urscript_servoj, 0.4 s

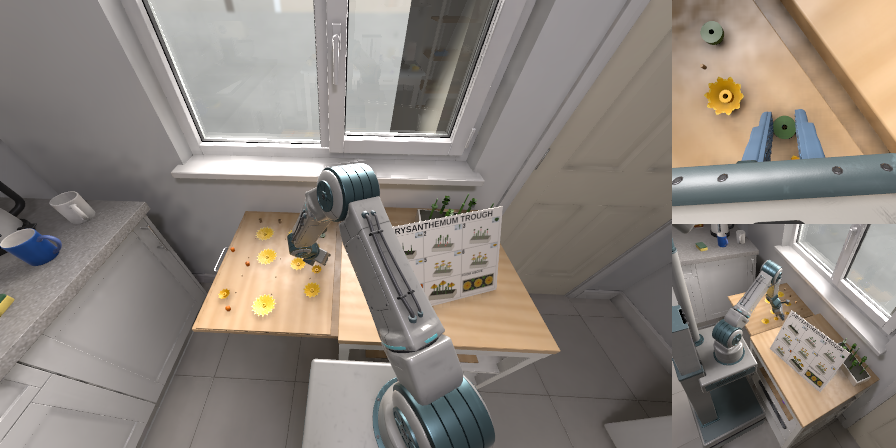R joints -25 55 13 102 -79 36 132, 569 238 -6, 41 -24 -88, -50 -87 0, 22. Torso joints 536. Base. Head 3 46. Camera 4 154 768, 70 3 -72, 5 -100 0
servoj([-0.4421, 0.9670, 0.2198, 1.7724, -1.3720, 0.6263, 2.3095])
rq_move(204)
set_torso([0.536])
set_base([0.000, 0.000, 0.0000])
set_head([0.0494, 0.7981])

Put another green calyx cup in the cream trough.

servoj([-0.4042, 0.8846, 0.2396, 1.8112, -1.3144, 0.6404, 2.2341])
rq_move(255)
set_base([0.000, 0.000, -0.0001])
